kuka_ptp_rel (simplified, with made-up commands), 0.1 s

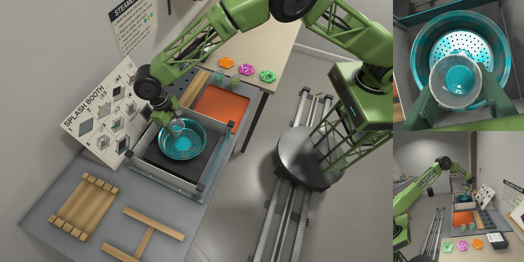R joints -10 56 72 15 71 31, 951 221 184, -34 19 -92, 48 88 0, 53. Torso joints 728. Base. Camera 916 703 938, -4 -53 -84, -100 5 2

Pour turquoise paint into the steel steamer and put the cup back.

PTP_REL {A1 0.31, A2 -0.85, A3 1.81, A4 0.00, A5 -0.90, A6 -0.54}
GRIP(43.3)
